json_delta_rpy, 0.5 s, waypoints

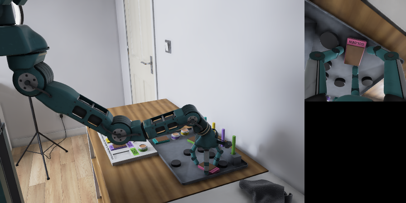R 659 -148 21, 0 0 -100, -100 0 0, 68, tips 0 -43 152, 36 21 152, -36 21 152. Base. Camera 170 -941 618, 31 89 -32, 94 -34 -6

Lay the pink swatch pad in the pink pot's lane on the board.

{"arm": {"position": {"x": 0.1, "y": 0.0, "z": -1.1}, "rotation": {"roll": 0.0, "pitch": -0.1, "yaw": 0.0}, "grip": 0.39, "thumb": {"thumb_x": 0.0, "thumb_y": 5.0, "thumb_z": 0.0}, "index": {"index_x": -4.0, "index_y": -2.0, "index_z": 0.0}, "middle": {"middle_x": 4.0, "middle_y": -2.0, "middle_z": 0.0}}}
